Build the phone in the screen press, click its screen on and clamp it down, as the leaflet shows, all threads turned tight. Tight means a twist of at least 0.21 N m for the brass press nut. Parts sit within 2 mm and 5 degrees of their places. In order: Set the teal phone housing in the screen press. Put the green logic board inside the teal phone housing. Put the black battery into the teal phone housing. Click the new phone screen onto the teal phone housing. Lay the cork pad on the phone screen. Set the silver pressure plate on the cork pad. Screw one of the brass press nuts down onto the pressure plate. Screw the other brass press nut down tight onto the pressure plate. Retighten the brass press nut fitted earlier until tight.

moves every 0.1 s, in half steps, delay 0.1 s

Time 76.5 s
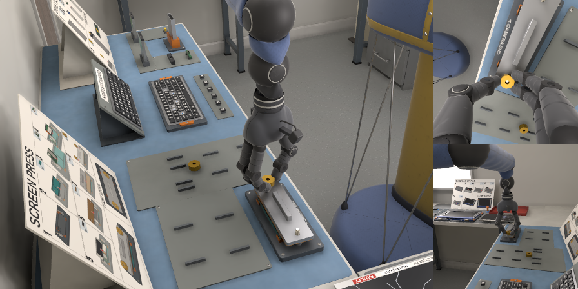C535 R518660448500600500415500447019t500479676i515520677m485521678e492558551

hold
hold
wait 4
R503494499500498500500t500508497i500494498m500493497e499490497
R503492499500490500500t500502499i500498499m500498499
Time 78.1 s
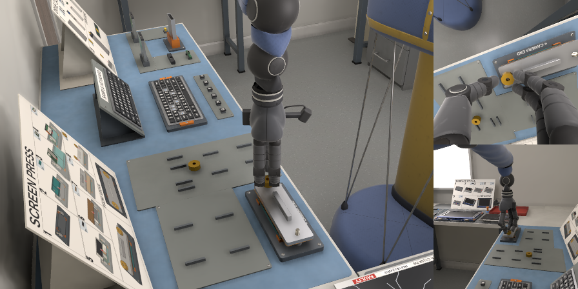C535 R518657449500600500506500400027t500475676i515524678m485524678e494541550

R499498497500404500500e511466491
R501498498500406500500
R501496498500404500500
R501496498500408500500e513470487
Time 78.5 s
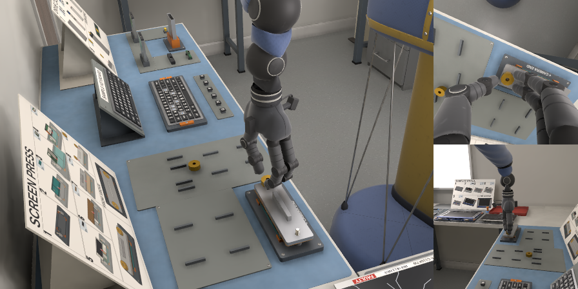C535 R517657448500600500572500431028t500474676i515524678m485524678e496533548

R502498497500412500500
R502498497500416500500
R501500498500414500500e509490489
R502496497500406500500
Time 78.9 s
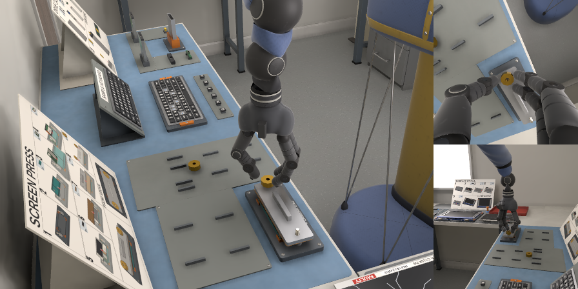C535 R517657448500600500600500490028t500474676i515524678m485525678e499527546

R502496497500400500500
R505496496500400500500e523460484
R504498498500398500500
R504498498500400500500
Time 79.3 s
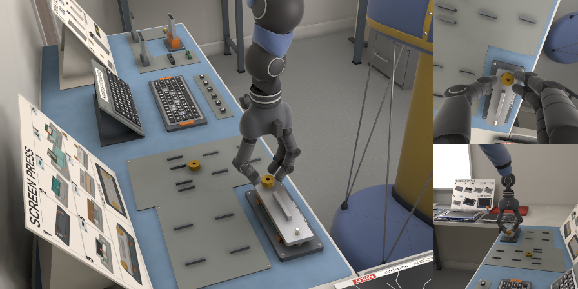C535 R517657447500600500579500562028t500474676i515524678m485525678e504518543

R504498498500402500500e527464482
R506498499500396500500
R506496499500396500500
R506496499500396500500e533462479
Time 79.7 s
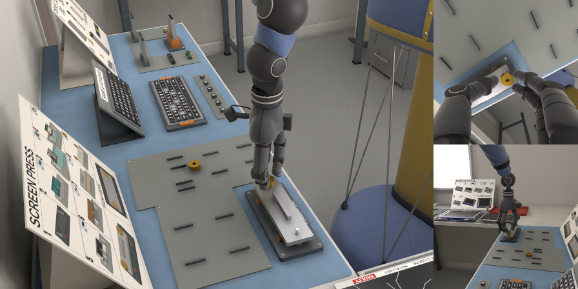C535 R517657447500600500513500599028t500474676i515524678m485525678e510509539

R504498501500396500500
R506498502500396500500
R505496503501396498500e539466478
R503496502501394498500
